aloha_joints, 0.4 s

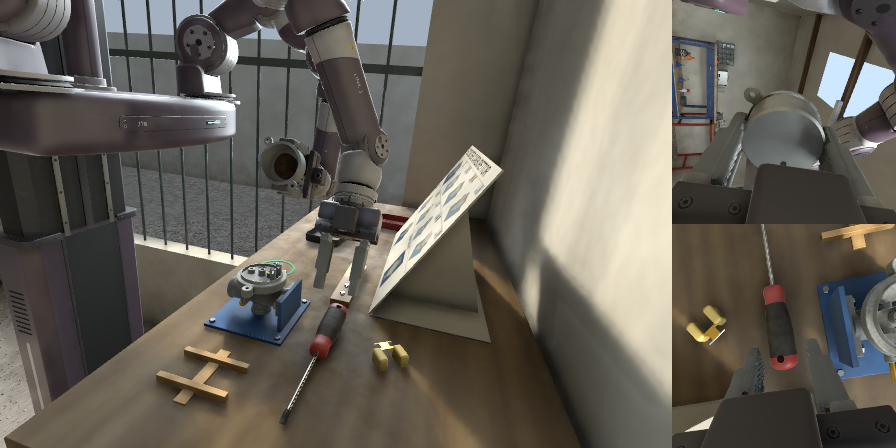R joints -32 65 10 79 -34 47 150, 449 -55 69, 0 -48 -88, -100 0 0, 43. L joints 16 51 63 72 -108 -106 84, 310 50 220, 1 -95 31, 1 31 95, 70. Torso joints 849. Base. Camera 558 -514 325, -24 92 -32, 96 28 9
[0.284, 0.892, 1.106, 1.259, -1.881, -1.852, 1.462, 0.75, -0.555, 1.140, 0.175, 1.380, -0.591, 0.818, 2.618, 0.45, 0.849, 0.000, 0.000, 0.000]

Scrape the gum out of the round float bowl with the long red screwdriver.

[0.283, 0.892, 1.106, 1.259, -1.881, -1.852, 1.462, 0.64, -0.519, 1.195, 0.195, 1.346, -0.639, 0.774, 2.640, 0.45, 0.849, 0.000, 0.000, 0.000]
